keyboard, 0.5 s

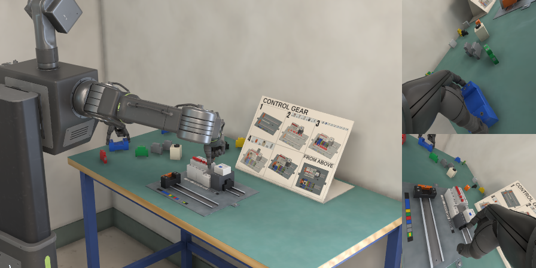R 28 823 1902, -1 100 0, 19 0 98, 21, tips 12 16 104, 12 62 105, 5 37 62, -9 34 56, -18 33 50. L -352 940 2403, 0 100 0, -97 0 -24, 53, tips 13 6 104, 12 -83 105, 5 -36 62, -9 -34 56, -18 -33 50. Base. Camera 973, 0 35 94, 100 1 0

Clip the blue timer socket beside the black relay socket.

L> d25 r61 s37 q3 x16 thumb 1 -17 -1 index 1 15 -2 middle 0 0 -5 ring 0 0 -3 little 1 0 -2
